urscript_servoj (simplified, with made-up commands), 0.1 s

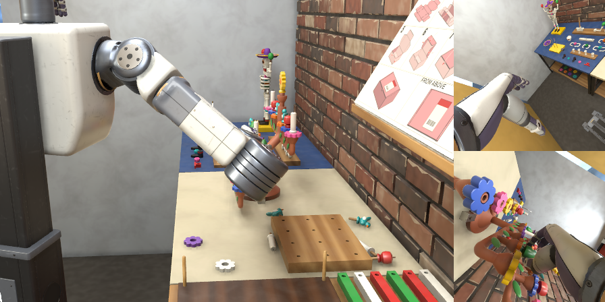R joints -30 53 8 121 -14 -14 -16, 504 -411 197, 83 -50 -24, 51 86 1, 10, tips 12 30 124, 17 66 125, 7 45 63, -10 43 56, -22 42 51. L joints 120 54 -78 92 86 -97 37, 550 298 588, 0 0 -100, -100 0 0, 96, tips 15 12 123, 21 -106 124, 4 -106 125, -13 -107 122, -28 -104 102. Torso joints 760. Base. Camera -920 -696 601, 93 26 -28, 27 -96 -1
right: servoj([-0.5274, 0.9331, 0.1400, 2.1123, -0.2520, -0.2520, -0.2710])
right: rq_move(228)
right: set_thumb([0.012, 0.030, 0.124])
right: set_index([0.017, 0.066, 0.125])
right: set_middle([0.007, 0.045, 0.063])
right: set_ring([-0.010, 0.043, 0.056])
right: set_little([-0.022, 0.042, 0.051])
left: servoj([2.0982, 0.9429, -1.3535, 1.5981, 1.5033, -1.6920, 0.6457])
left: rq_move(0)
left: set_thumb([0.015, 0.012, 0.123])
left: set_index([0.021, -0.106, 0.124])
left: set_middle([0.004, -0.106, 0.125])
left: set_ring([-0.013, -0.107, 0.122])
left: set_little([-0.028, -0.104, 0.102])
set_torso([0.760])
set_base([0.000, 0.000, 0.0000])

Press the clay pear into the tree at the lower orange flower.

right: servoj([-0.5283, 0.9406, 0.1428, 2.1146, -0.2461, -0.2556, -0.2682])
right: rq_move(226)
right: set_thumb([0.012, 0.028, 0.124])
right: set_index([0.017, 0.068, 0.125])
right: set_middle([0.007, 0.044, 0.063])
right: set_little([-0.021, 0.042, 0.051])
left: servoj([2.0972, 0.9464, -1.3532, 1.6024, 1.5035, -1.6911, 0.6468])
set_base([0.000, 0.000, 0.0003])
